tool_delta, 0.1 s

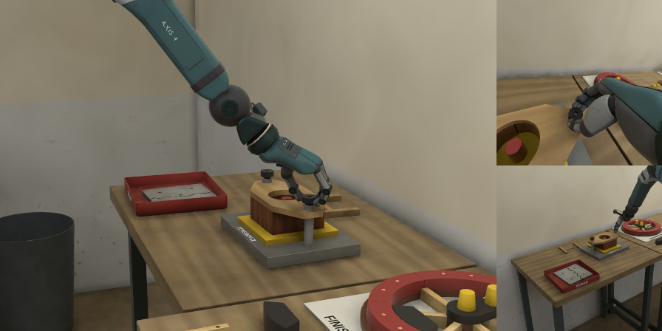R 114 385 1283, 20 91 36, 89 -1 -46, 22, tips 15 30 123, 24 66 126, 7 67 125. Base. Camera 1361, 0 24 97, 100 0 0

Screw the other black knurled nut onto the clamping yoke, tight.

R497499499494515512485t504515495i499491497m499490497 B500500500
